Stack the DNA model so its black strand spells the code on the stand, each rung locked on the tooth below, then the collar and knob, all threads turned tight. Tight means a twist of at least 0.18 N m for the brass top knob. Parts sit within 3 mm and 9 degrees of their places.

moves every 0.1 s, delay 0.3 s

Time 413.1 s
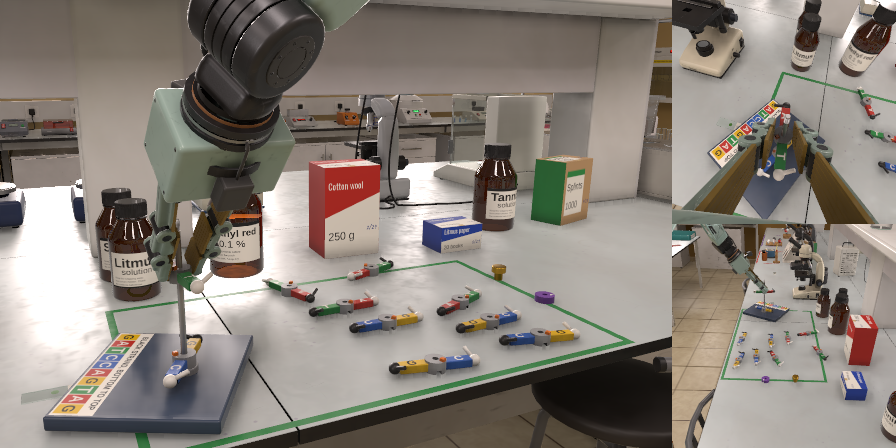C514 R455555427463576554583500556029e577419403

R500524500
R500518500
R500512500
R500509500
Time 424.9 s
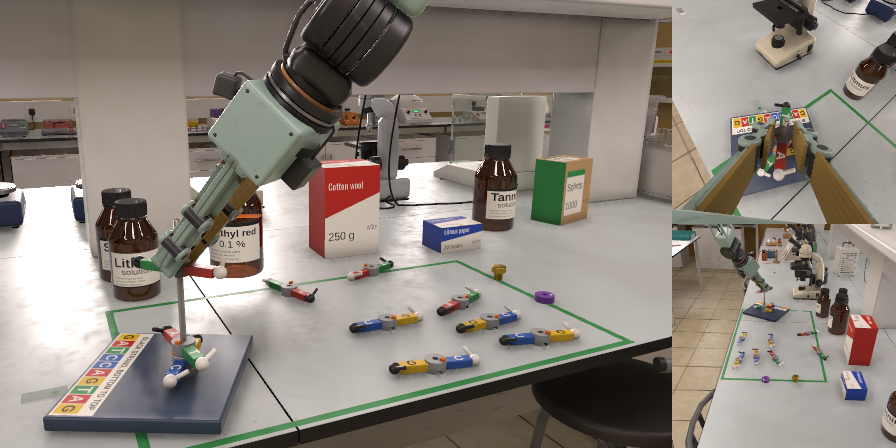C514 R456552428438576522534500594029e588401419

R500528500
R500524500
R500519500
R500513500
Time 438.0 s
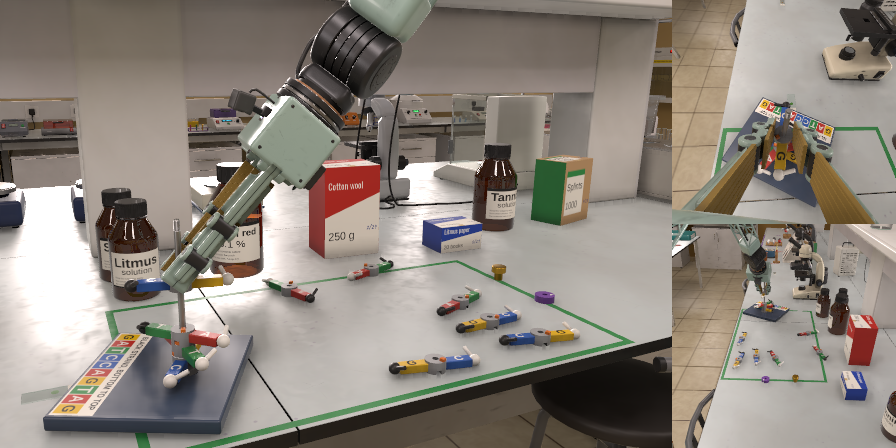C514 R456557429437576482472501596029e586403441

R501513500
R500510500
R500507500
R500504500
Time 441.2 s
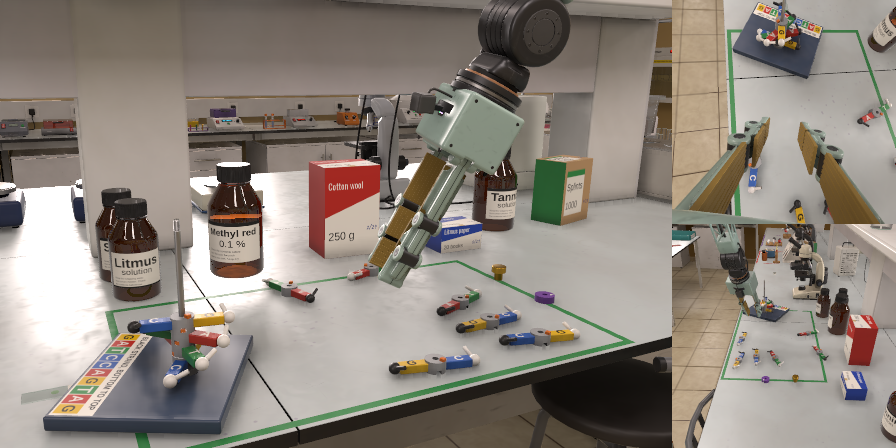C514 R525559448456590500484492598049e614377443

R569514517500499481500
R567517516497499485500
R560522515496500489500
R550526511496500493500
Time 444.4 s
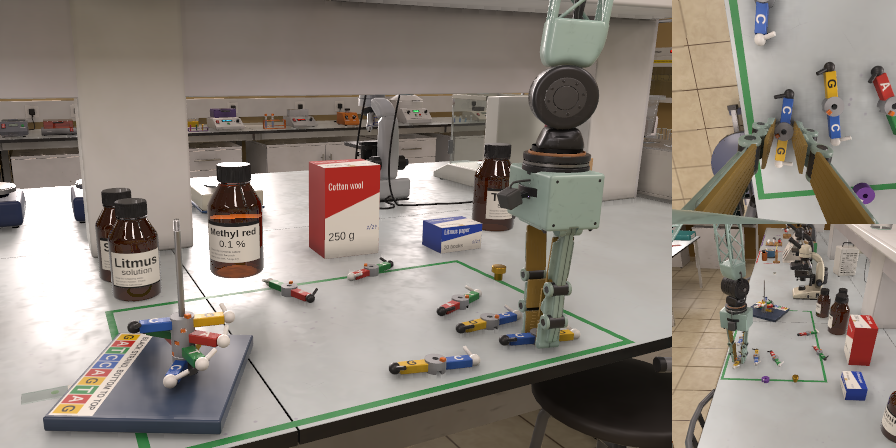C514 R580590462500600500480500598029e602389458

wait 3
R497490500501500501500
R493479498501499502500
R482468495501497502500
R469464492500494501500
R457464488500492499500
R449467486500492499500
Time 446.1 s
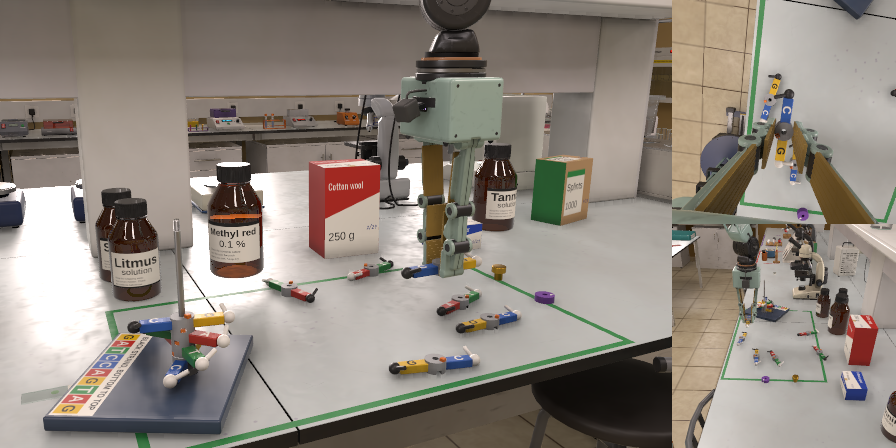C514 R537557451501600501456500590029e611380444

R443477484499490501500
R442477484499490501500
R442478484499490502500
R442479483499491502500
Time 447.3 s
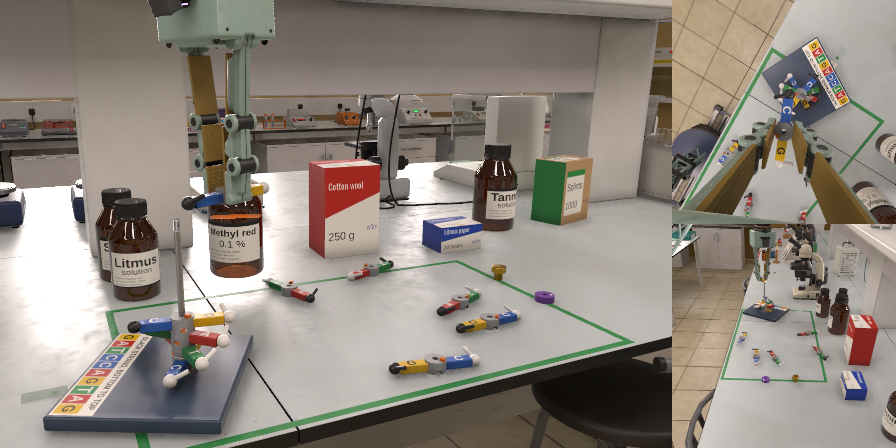C514 R467529431503600500424503565029e580410433

R490508497
hold
hold
hold
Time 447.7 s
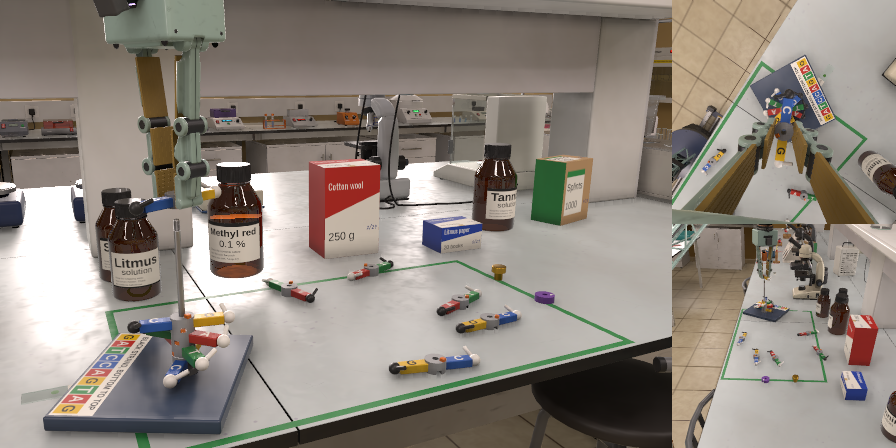C514 R455531429501600500421501561029e570424431

R500505500
R500510500
R499511500
R499509499
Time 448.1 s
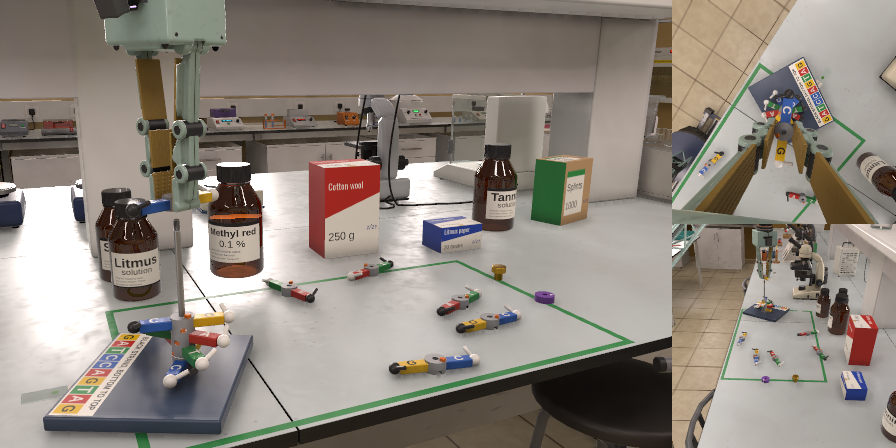C514 R455531428500600499421500561029e571424431

R500508500
R500510500
R500509500
R500509500
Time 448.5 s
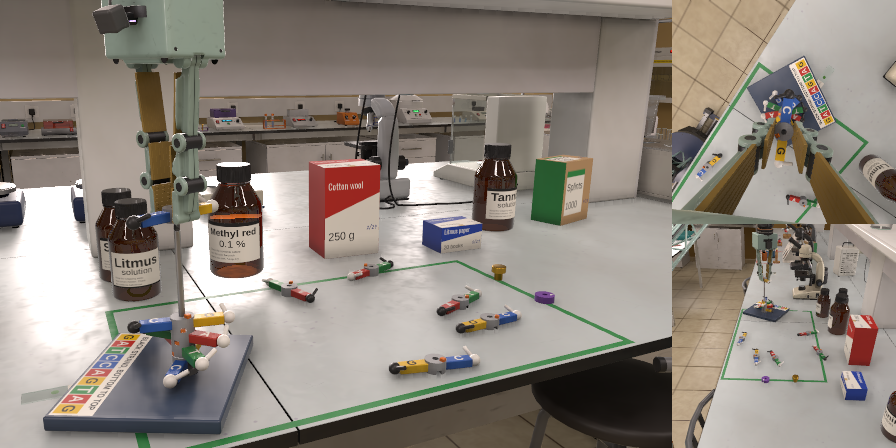C514 R454535428500600499421501561029e570425431

R500508500
R500511500
R500512500
hold
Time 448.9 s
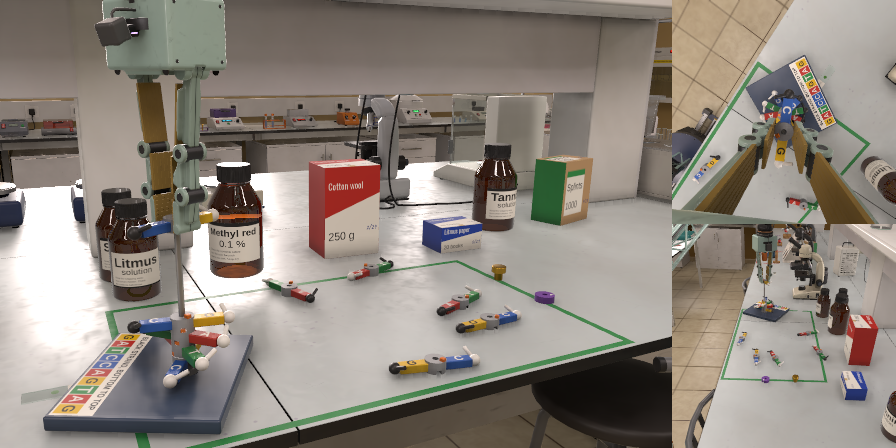C514 R454538428500600499421500561029e569426431

hold
hold
R500504500
R500514500
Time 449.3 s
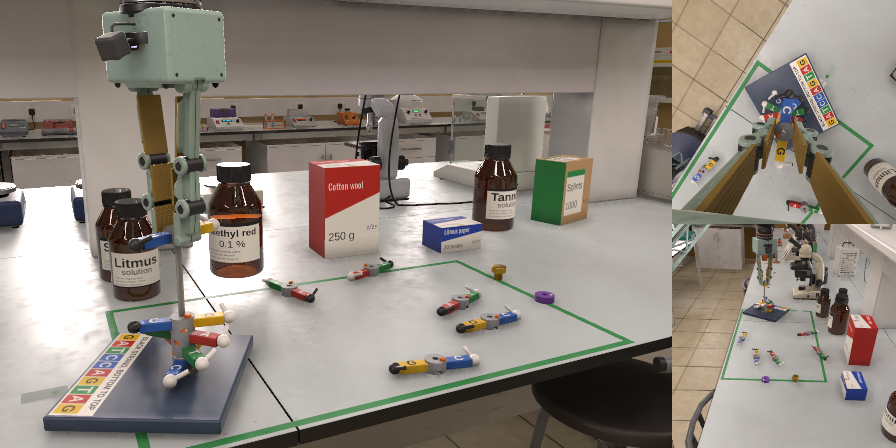C514 R454542428501600499421501561029e569427431

R499525500
R499530500
R500535500
R500535500
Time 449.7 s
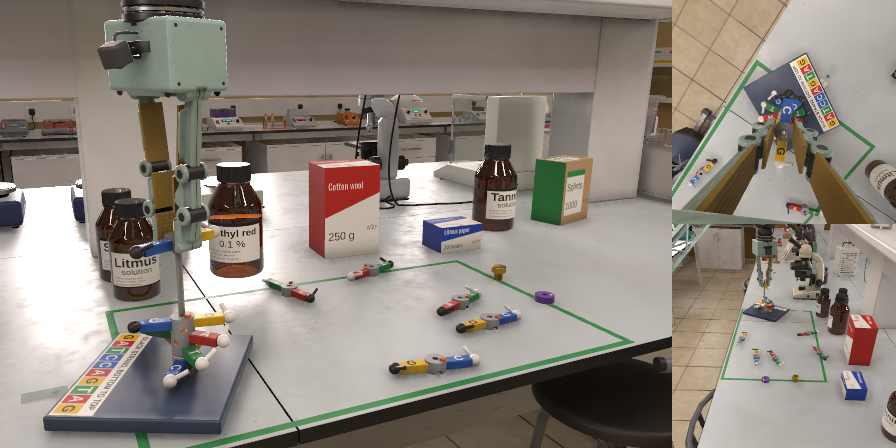C514 R455545428500600499421500561029e568427431

R500530500
R500523500
R500515500
R500511500
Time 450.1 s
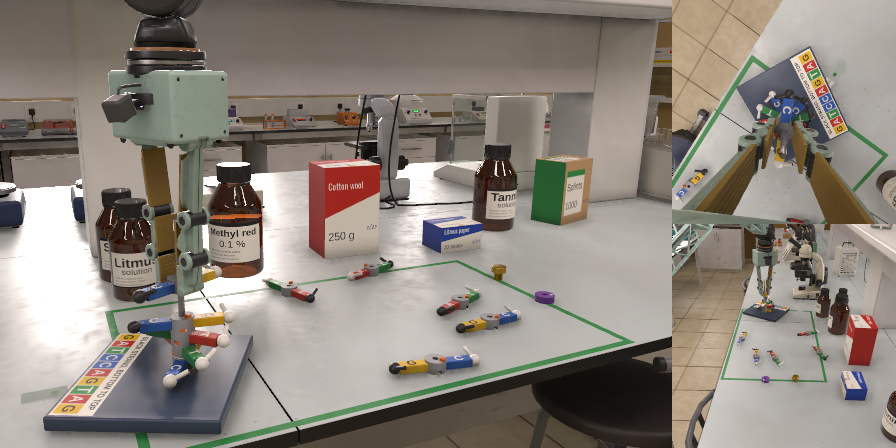C514 R454559428500600499421501561029e566432431

R500507500
R500504500
hold
hold
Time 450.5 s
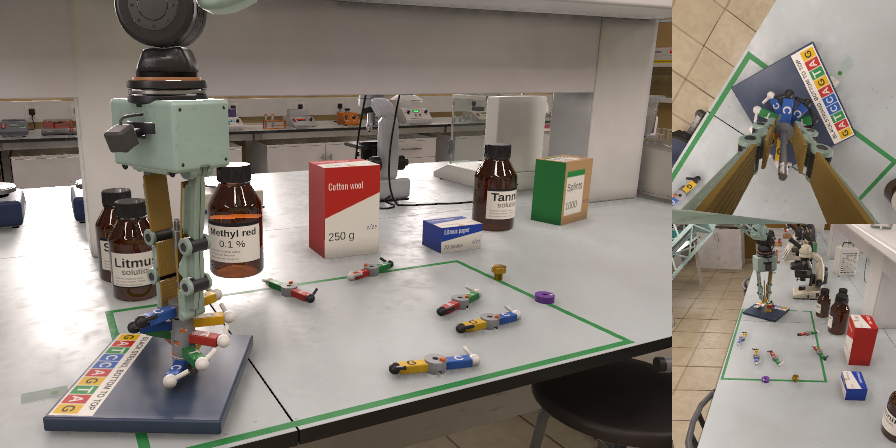C514 R455565428500600499421500561029e564436431

R500502500500500500520
hold
hold
hold
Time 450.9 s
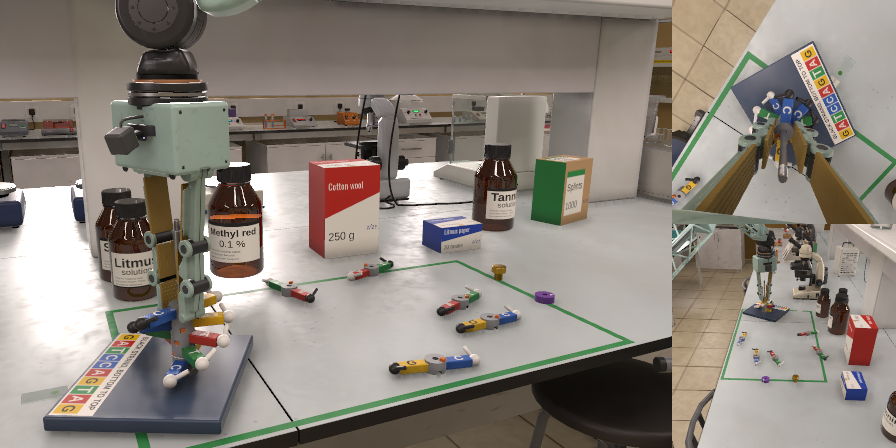C514 R454566428500600499421500561029e564436431

hold
hold
R502494502
R505485507499500501500
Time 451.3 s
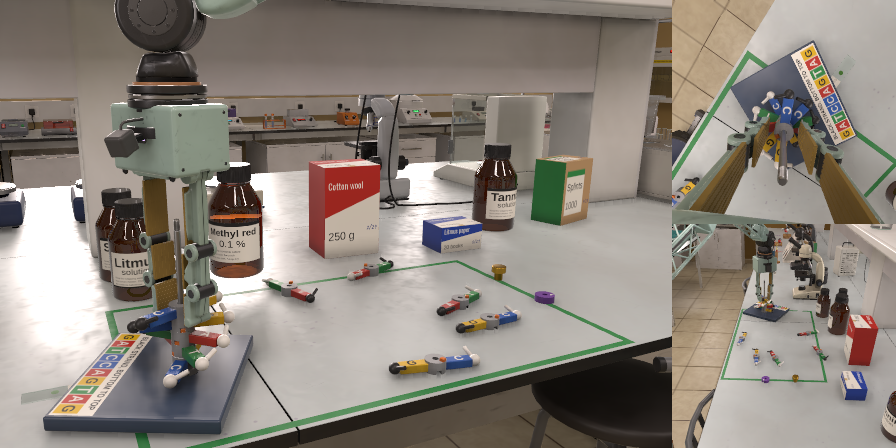C514 R455566428500600499421500561049e563436431

R512476517497499503500
R522472529494497504500
R532473539492496505500
R540477543491496505500
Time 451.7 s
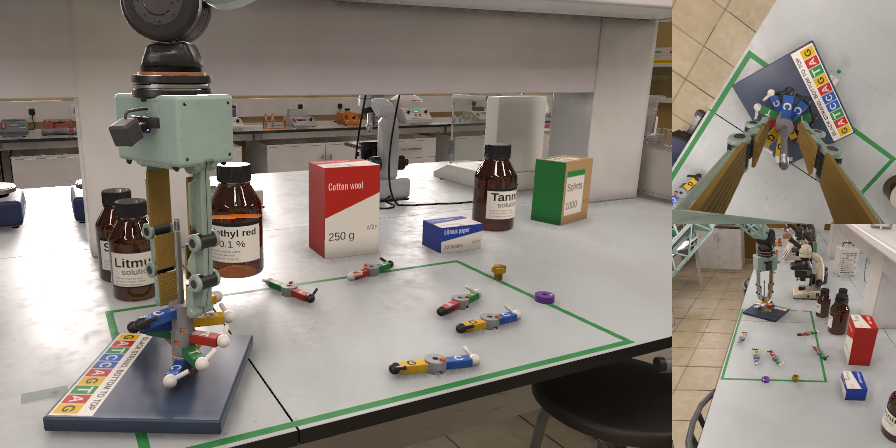C514 R456562430499600499421500561049e565434432

R548485543490496504500
R553493540490496503500
R556500537490497502500
R557505534490498501500
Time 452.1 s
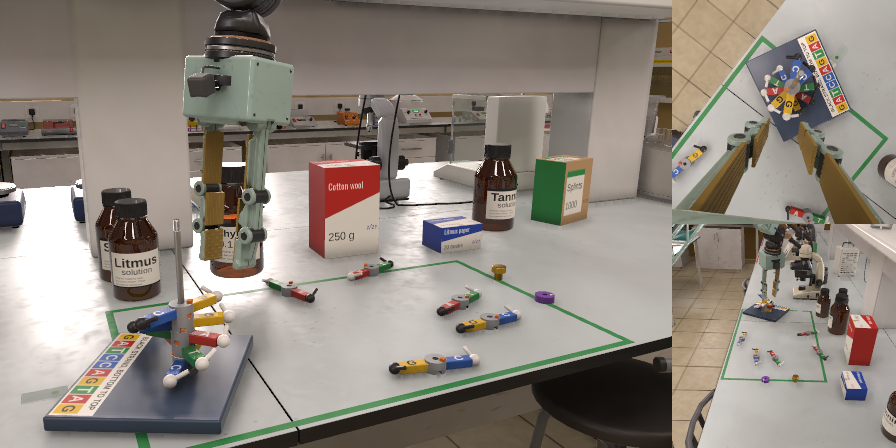C514 R470552446491599488418499557049e578413444

R557509534490499501500
R557511534490500502500
R558511534490501503500
R556511535491502504500
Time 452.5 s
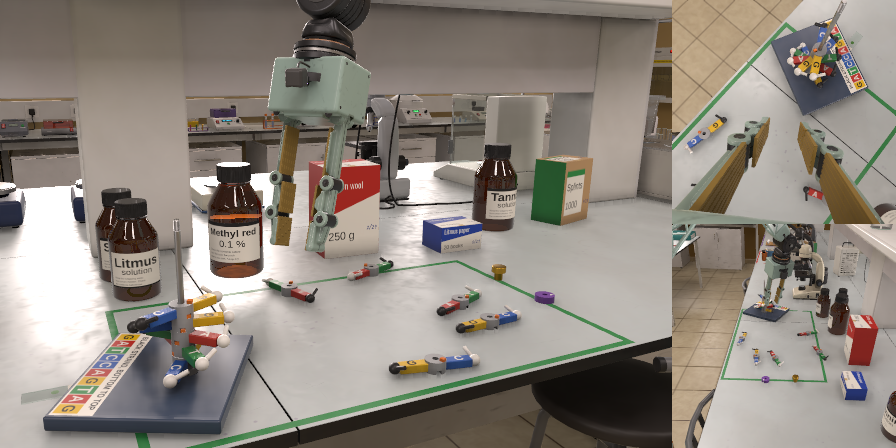C514 R493553461485596474416501554049e593398460

R556512535491503504500
R555514534492504505500
R556514534493505505500
R556515533494505505500
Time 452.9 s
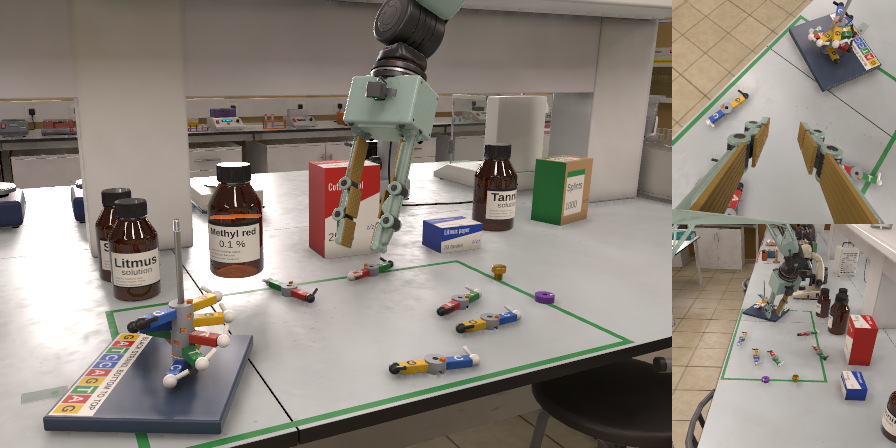C514 R516557475477590463417502556049e605391475

R555517533495506504500
R554520533496506504500
R549524528497505503500
R540528522497504501500
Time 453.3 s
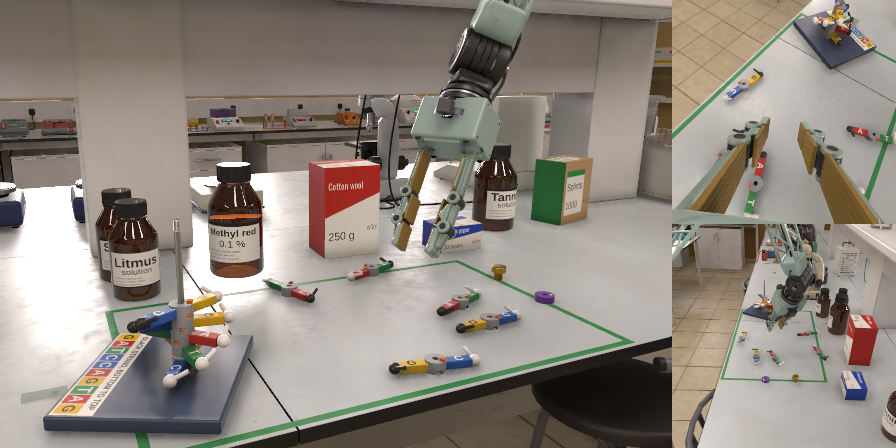C514 R540563489465583457422499562049e616389493

R525528513498503499500
R511524504499501498500
R502516500500499498500
R499508499
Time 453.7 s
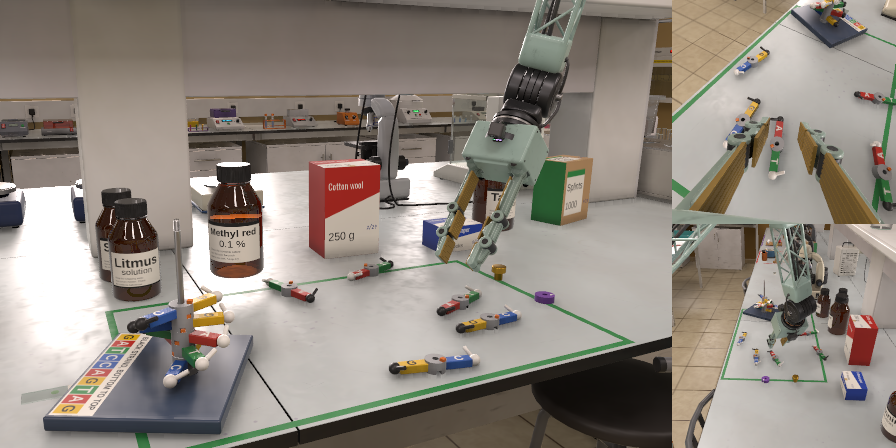C514 R559573500456578456427498569049e623394510

hold
hold
hold
R499507498
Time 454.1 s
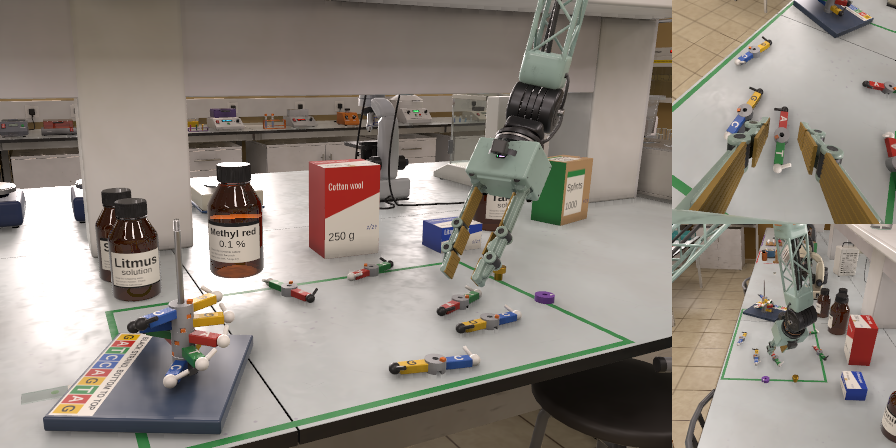C514 R560579501457578455427500568049e621399516

R497514496
R496519496500500499500
R497518496
R498513497
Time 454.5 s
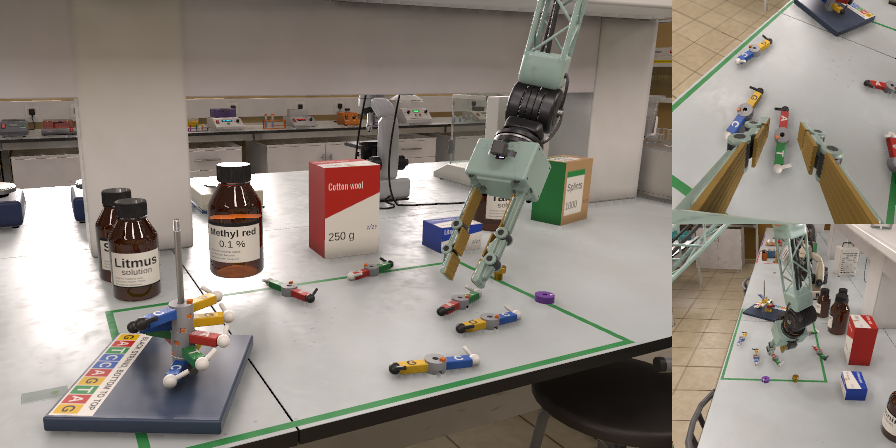C514 R560580500458579455427500568049e621400516

R498511497
R498506498
R499504499
hold
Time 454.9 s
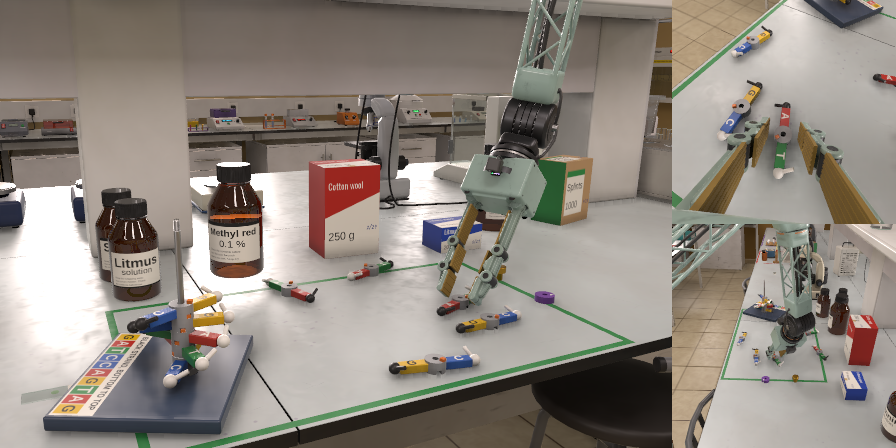C514 R558587499459579455427501568049e616405517

hold
hold
R500500500500500500460
R500500500500500500460
R500500500500500500460
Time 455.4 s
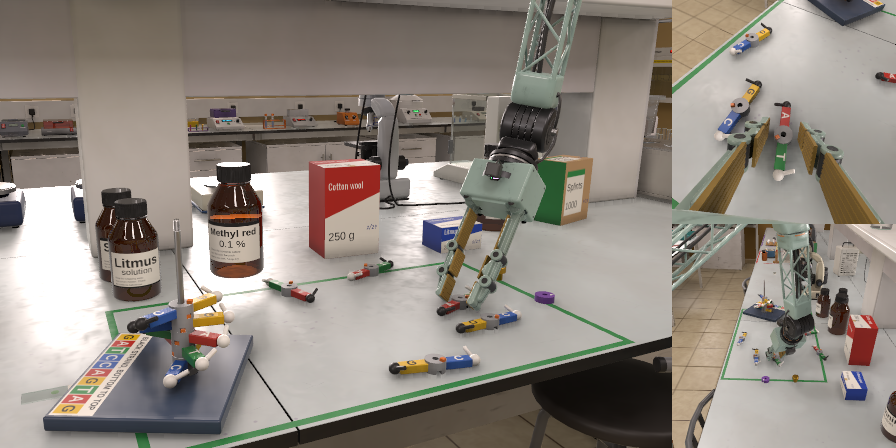C514 R558589498458579455427500568049e614407518

R500499500500500500460
R500500500500500500469
R500500500
hold
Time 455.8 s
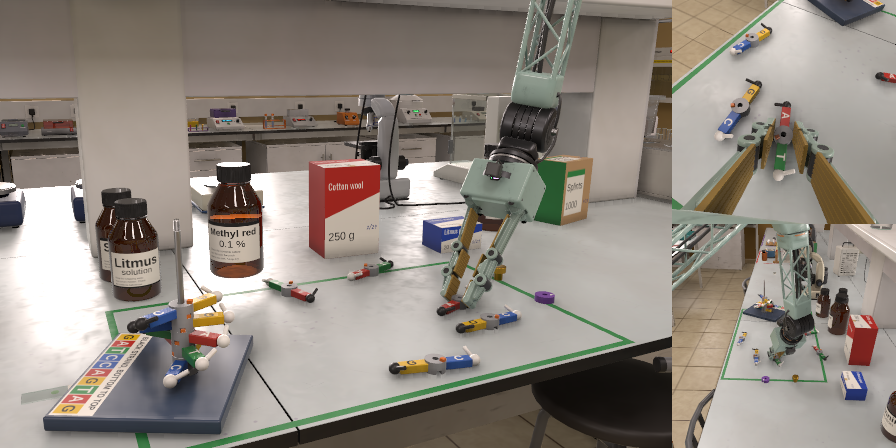C514 R558589498458579455427500568029e614407518

hold
R498489499501500501500
R493478496501499502500
R483466488501496502500
R470463481501493501500
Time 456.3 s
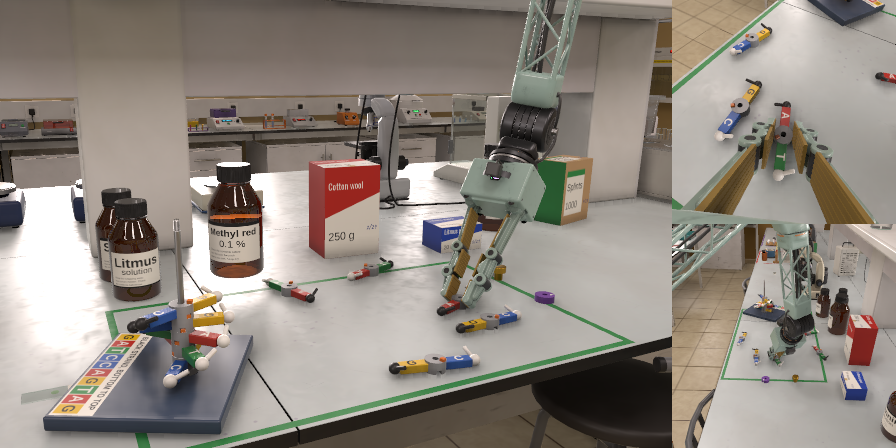C514 R558588498458579455427500568029e614407518

R460463474500490500500
R454465470499489501500
R451468468498489501500
R450469468498490501500
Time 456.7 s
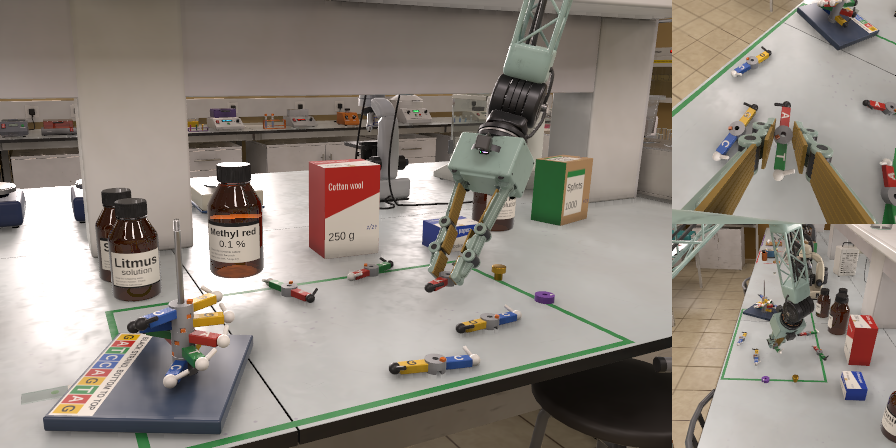C514 R549574493460579454423498563029e616398508

R449470468498490501500
R449472467498490502500
R449473467498490502500
R450473466498490501500
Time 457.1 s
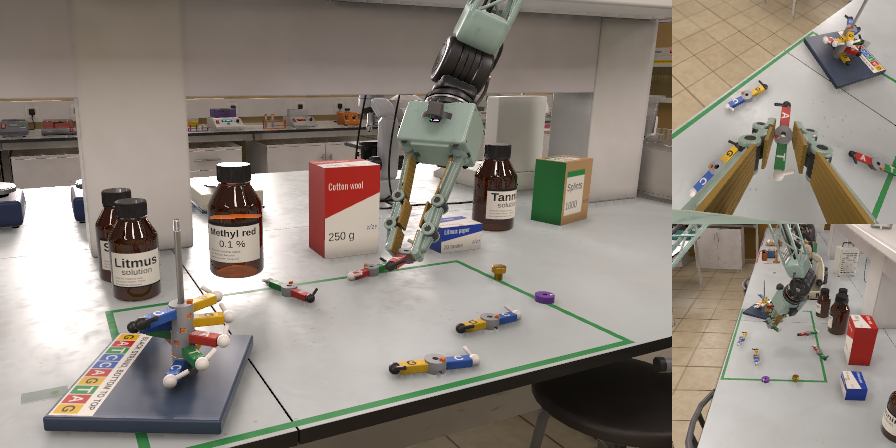C514 R529561480470580448413499550029e611394493

R449473467498490501500
R449474466498490501500
R449476466498491501500
R449476465497491501500
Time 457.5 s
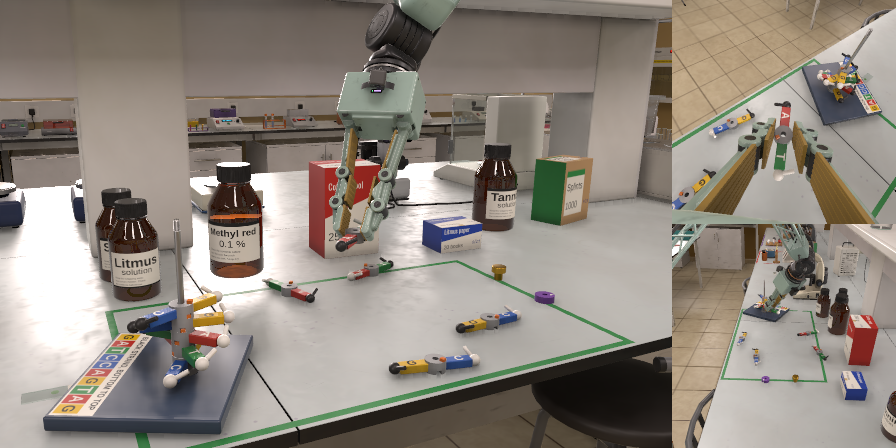C514 R508549466480580443406501535029e602396482

R448476465497491502500
R448477465498491502500
R448478464498492502500
R449481463498493502500
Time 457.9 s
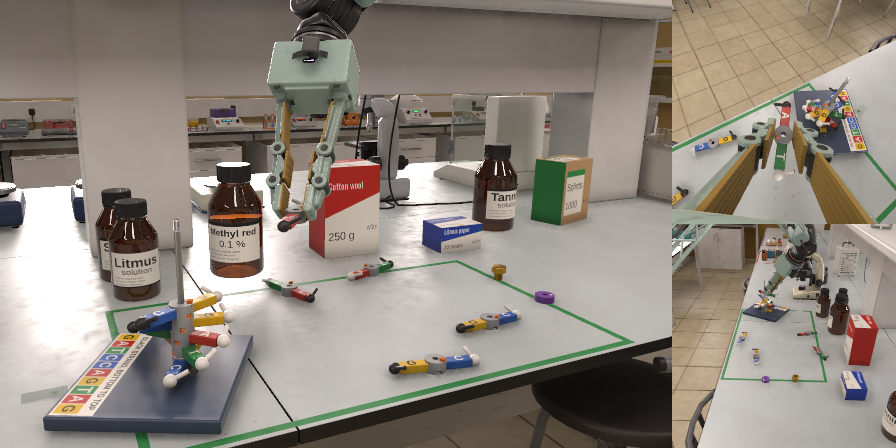C514 R487538452490580441402503521029e591404473

R453487467497494503500
R459494471497495504500
R470502480497497503500
R481507487497499503500
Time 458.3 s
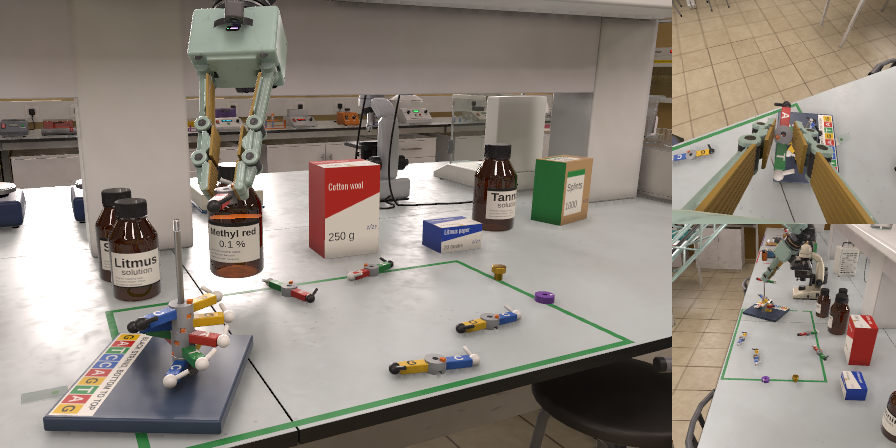C514 R466529437498580440400503507029e577419465

R491507494
R497503499
hold
hold
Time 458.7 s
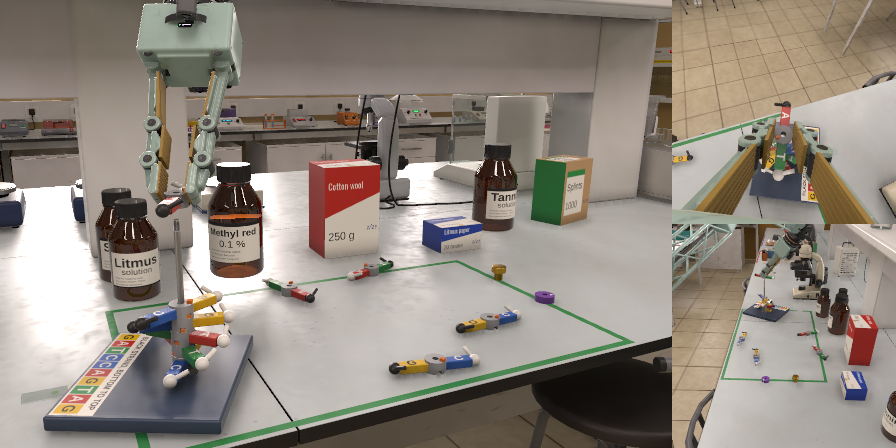C514 R455530429499579439400501502029e568432460

R500505500
R501510500501500499500
R500512500
R500509501
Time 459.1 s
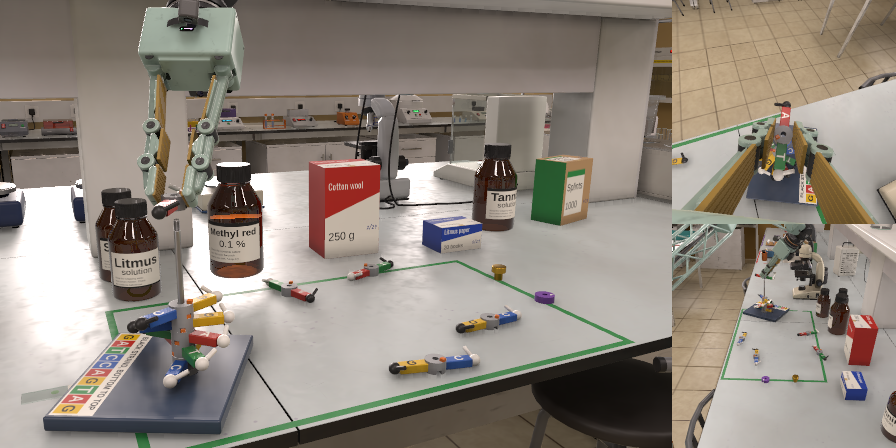C514 R454530429498578438400500503029e568432461

R500508501
R500509500
R500510500
R500509500
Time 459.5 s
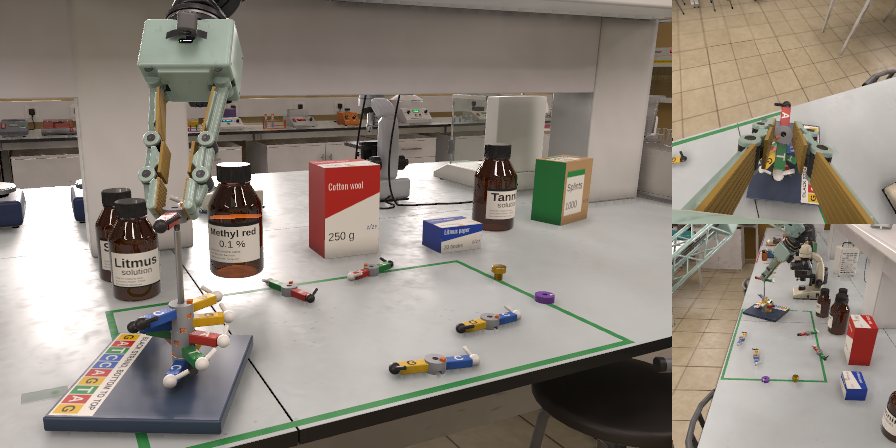C514 R454534429499579439400501503029e567434461

R500508500
R500508500
hold
hold
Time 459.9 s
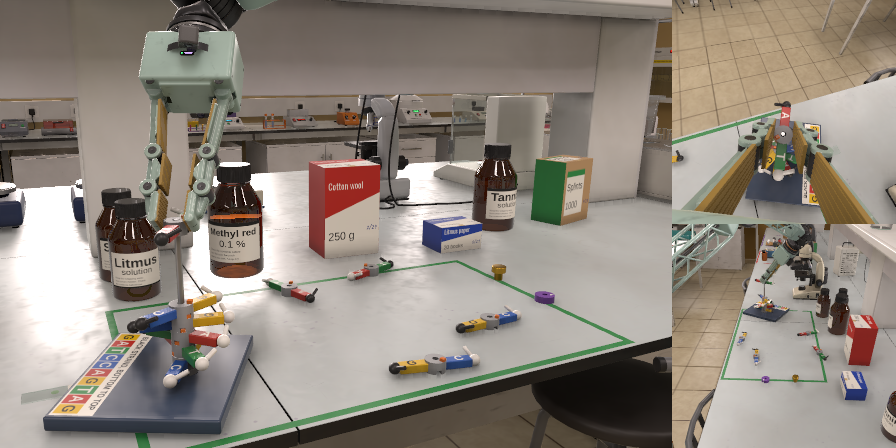C514 R454538429498579439400501503029e567435461

R500501500
R499497500
hold
R499499501
R499504501
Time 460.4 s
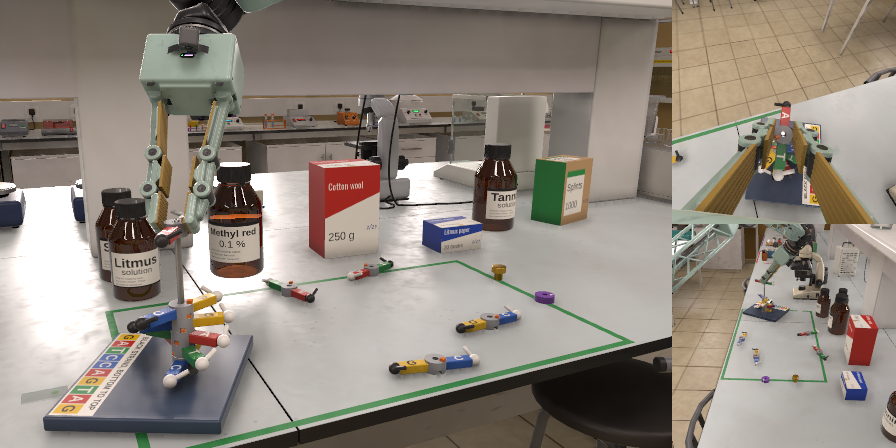C514 R454538429498579438400501503029e566436461

R499507501
hold
hold
R499501500
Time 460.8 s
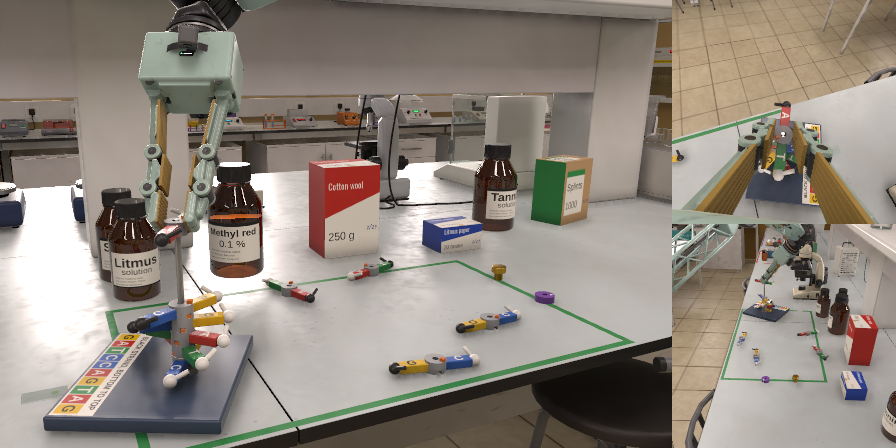C514 R454538429499579439400501503029e566436461

R499497500
hold
R499499501
R499504501
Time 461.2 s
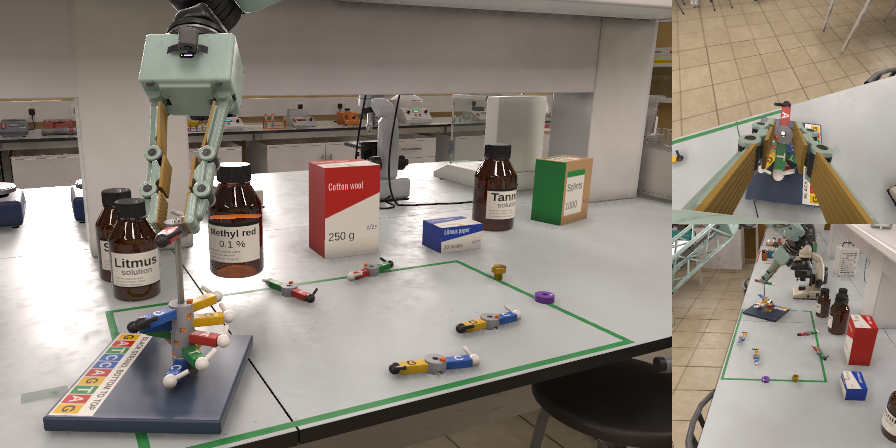C514 R454538429499579438400501503029e566436461

R499507501
hold
hold
R499501501
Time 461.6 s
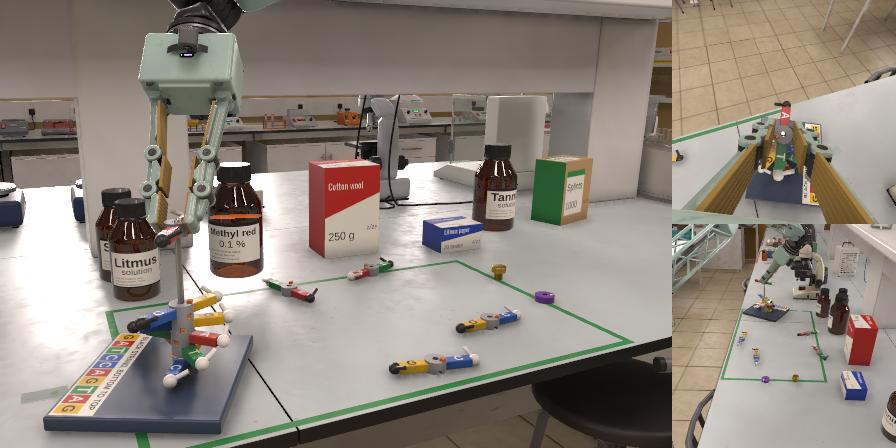C514 R454538429499579438400501503029e566436461

R499497501
hold
R499499501
R499504501
R499507501
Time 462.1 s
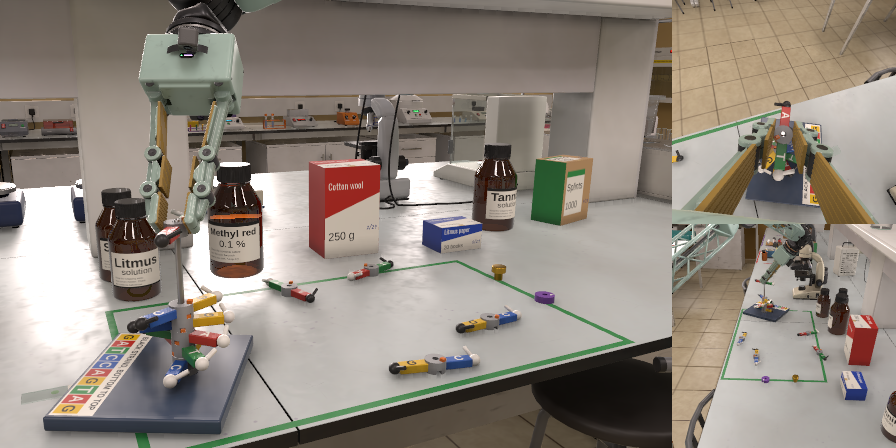C514 R454538429499579439400501503029e566436461

hold
hold
R499501500
R499497500
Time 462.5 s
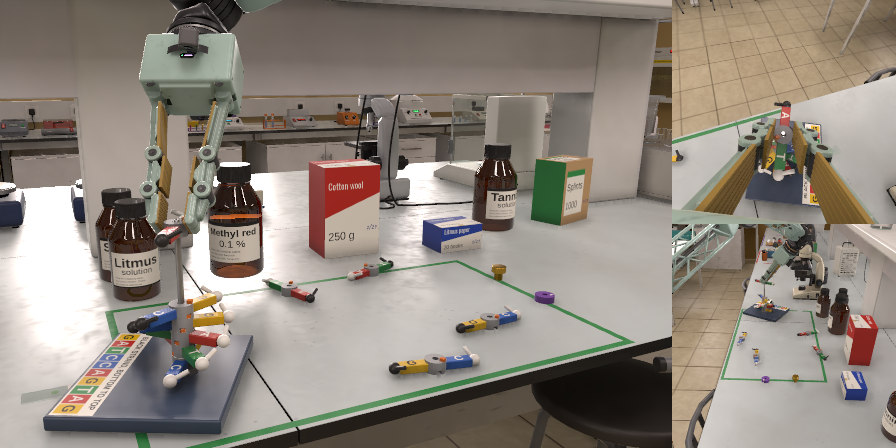C514 R454538429499579438400501503029e566436461

hold
R499499501
R499504501
R499507501
hold
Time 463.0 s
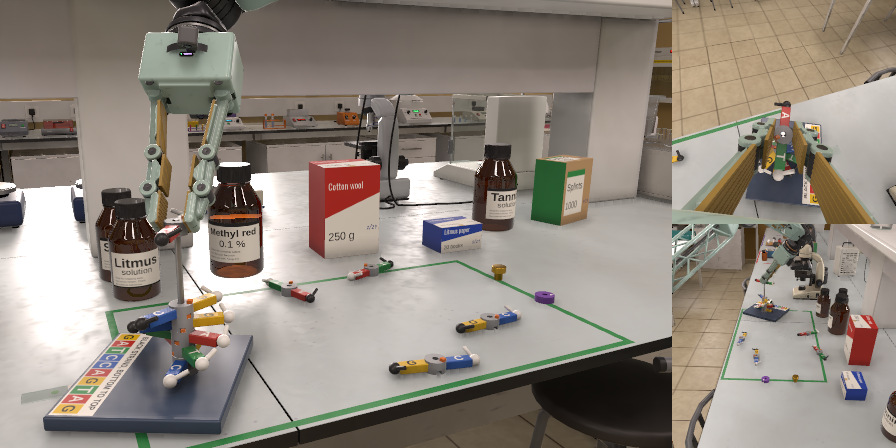C514 R454538429499579439400501503029e566436461

hold
R499501500
R499493501
hold
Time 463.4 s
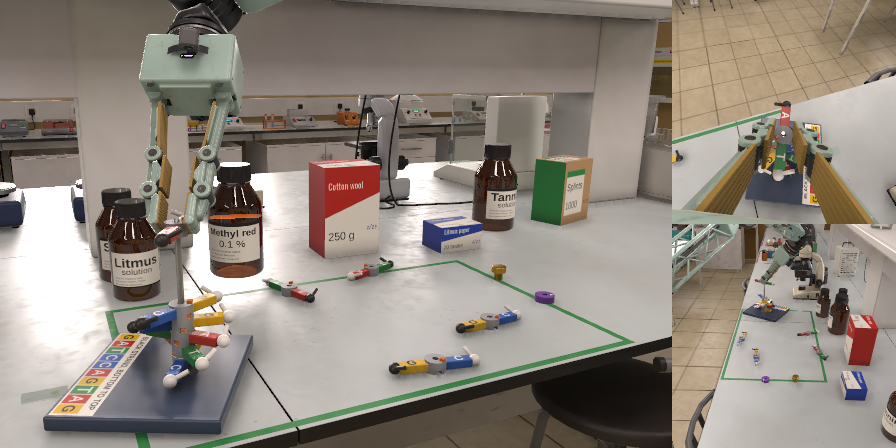C514 R454538429499579438400501503029e566436461

R499498501
R499504501
R499507501
R499506501
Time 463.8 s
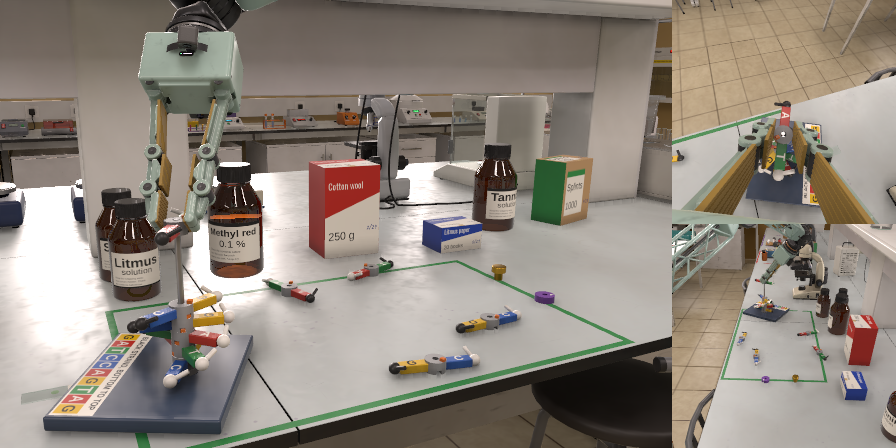C514 R454538429499579439400501503029e566436461

hold
hold
R499506501
R499512501
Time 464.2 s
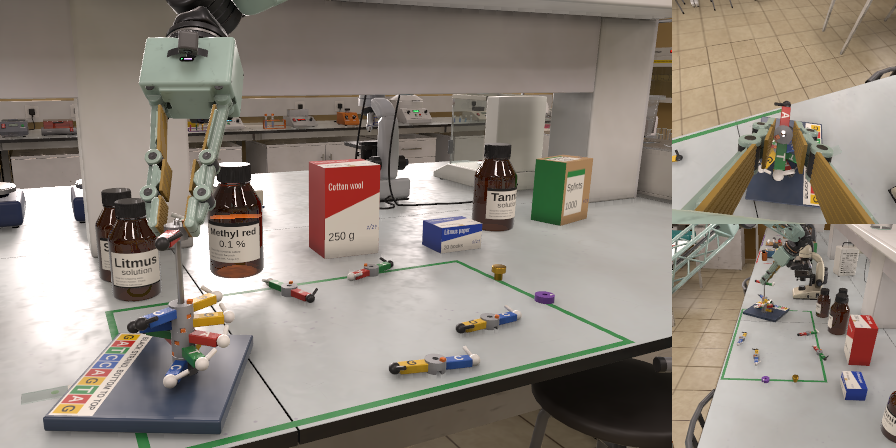C514 R454540429499579438400501503029e566436461

R499521501
R499525501
R499530501
R499530501
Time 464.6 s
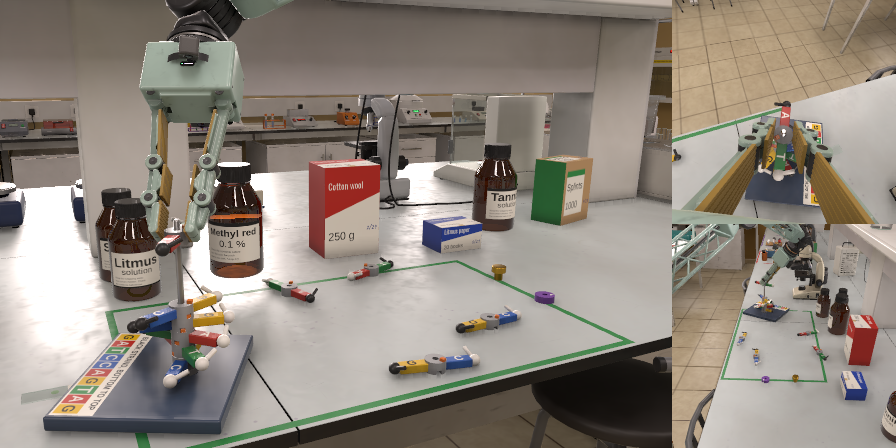C514 R454542429499579439400501503029e566437461

R499525501
R499519501
R499513501
R499510501
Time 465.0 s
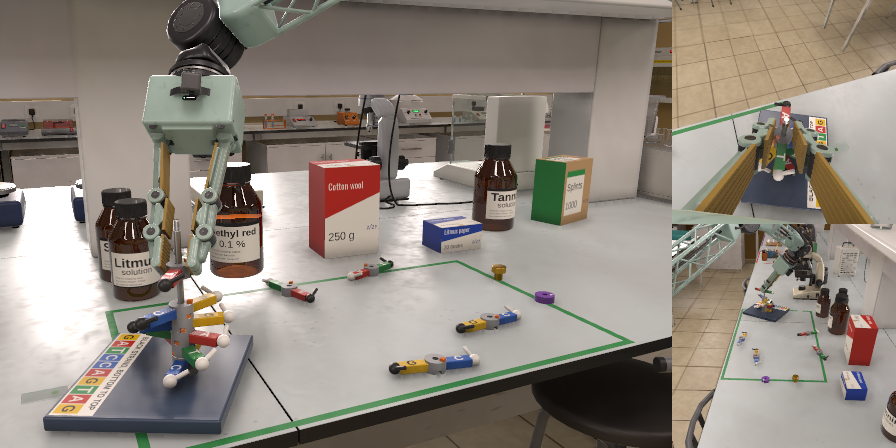C514 R454553429499579438400501503029e563442461

R499506501
R499505501
hold
hold
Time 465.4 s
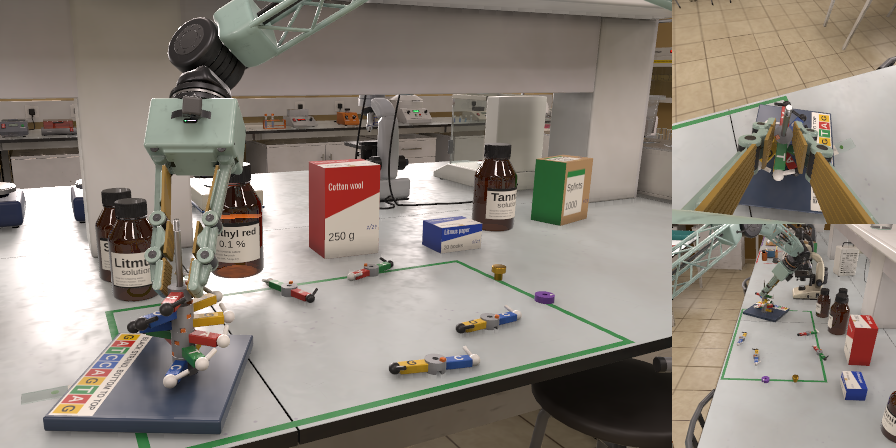C514 R454559429499579438400501503029e562445462

R499501501500500500520
hold
hold
R500500499
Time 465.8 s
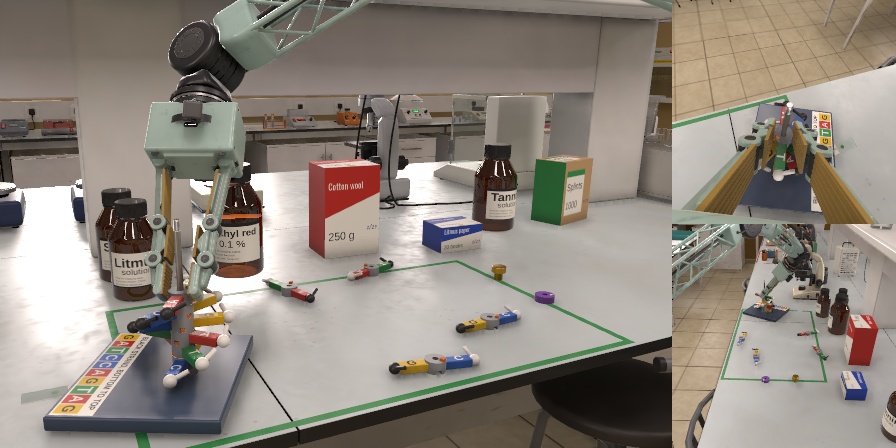C514 R454560429498579439400501503029e562446462

R500500499
hold
R500495504500501501500
R501487510501502501500
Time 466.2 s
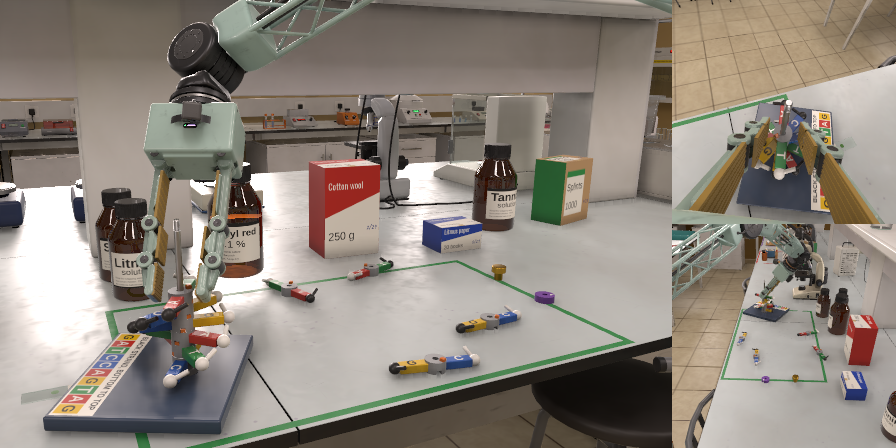C514 R454561430499579438400501503049e562446462

R505478522502506501500
R509474534503512500500
R519475542505517498500
R531480544507520496500
